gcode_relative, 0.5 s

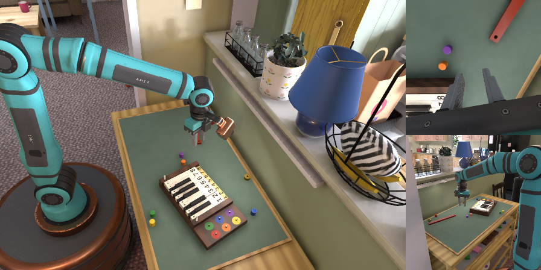R 584 250 99, 0 0 -100, 40 92 0, 32. Camera 805 -502 863, -19 70 -68, 95 31 5

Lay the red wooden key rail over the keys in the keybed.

G91 G1 X-24.7 Y72.2 Z-9.6 A-0.4 B-0.1 C-21.0 S32.1
